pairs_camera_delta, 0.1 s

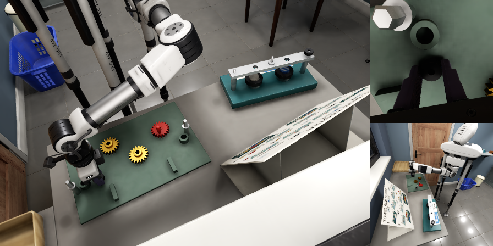R -261 164 824, 10 59 80, -42 -70 57, 27. Camera 1580, -10 -59 -80

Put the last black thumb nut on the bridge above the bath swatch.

position x=+0 y=-3 z=-4 rotation rx=+0.0 ry=-0.1 rz=+0.0 grip=-26
